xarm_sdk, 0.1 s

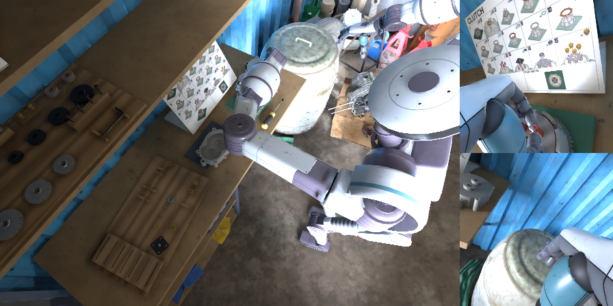R 299 -653 151, 0 0 -100, 94 -35 0, 119, tips 21 -14 152, 30 130 154, 6 130 155. L 688 -251 66, 1 0 -100, -82 -57 -1, 2, tips 24 -42 133, 27 -73 136, 9 -56 79. Base. Camera 324 556 1185, 23 -37 -90, -89 -44 -5
right.set_servo_cartesian([298.9, -653.4, 151.4, -179.8, 0.3, 69.5])
right.set_gripper_position(850)
right.move_thumb(21.3, -13.6, 151.9)
right.move_index(29.9, 129.6, 153.6)
right.move_middle(5.8, 130.3, 154.5)
left.set_servo_cartesian([687.7, -251.1, 65.8, -179.6, -0.1, -55.5])
left.set_gripper_position(11)
left.move_thumb(24.0, -42.2, 133.1)
left.move_index(26.9, -72.9, 135.5)
left.move_middle(8.5, -55.5, 78.8)
base.move(0.0, 0.0, 0.0)

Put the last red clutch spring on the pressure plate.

right.set_servo_cartesian([299.2, -653.5, 151.4, -179.8, 0.3, 69.5])
right.move_thumb(21.2, -13.5, 151.9)
left.set_servo_cartesian([688.1, -251.4, 65.4, -179.7, -0.1, -55.5])
left.set_gripper_position(0)
left.move_thumb(24.6, -43.2, 132.6)
left.move_index(26.9, -70.9, 135.0)
left.move_middle(8.6, -55.2, 79.0)
base.move(0.1, 0.1, 0.0)
